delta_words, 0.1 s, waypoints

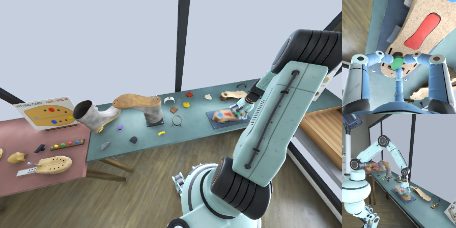R 467 674 443, -2 100 0, -12 -1 99, 26, tips 0 -22 132, 17 10 132, -18 10 132. Base. Camera 717, 0 84 55, 100 0 0

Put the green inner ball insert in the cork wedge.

R right 1 down 5 near 1 tipaway 0 close 4t500501500i499498499m501499499 B500500500
